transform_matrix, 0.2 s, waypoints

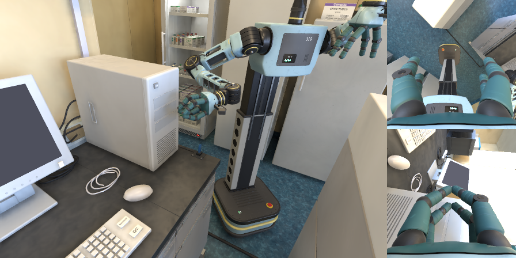R 302 -591 297, 23 -96 -16, 14 -13 98, 0, tips 19 -6 132, 19 7 132, -19 7 131, -19 -7 131. L 410 -40 513, 0 0 -100, 0 -100 0, 112, tips 19 66 131, 19 -66 131, -19 -66 131, -19 66 131. Camera 949 -759 612, -82 27 -50, 28 96 5
right matrix: 0.963 0.136 0.233 0.302 0.251 -0.134 -0.959 -0.591 -0.099 0.982 -0.163 0.297; gripper: 0.000; thumb: 0.019 -0.006 0.132; index: 0.019 0.007 0.132; middle: -0.019 0.007 0.131; ring: -0.019 -0.007 0.131
left matrix: 1.000 0.000 -0.002 0.410 0.000 -1.000 0.001 -0.040 -0.002 -0.001 -1.000 0.513; gripper: 0.112; thumb: 0.019 0.066 0.131; index: 0.019 -0.066 0.131; middle: -0.019 -0.066 0.131; ring: -0.019 0.066 0.131

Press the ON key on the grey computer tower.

right matrix: 0.965 0.014 0.260 0.290 0.261 -0.010 -0.965 -0.641 -0.011 1.000 -0.013 0.365; thumb: 0.019 0.000 0.130; index: 0.019 -0.001 0.129; middle: -0.019 0.003 0.129; ring: -0.019 -0.003 0.129
left matrix: 1.000 0.000 -0.001 0.410 0.000 -1.000 0.001 -0.039 -0.001 -0.001 -1.000 0.513
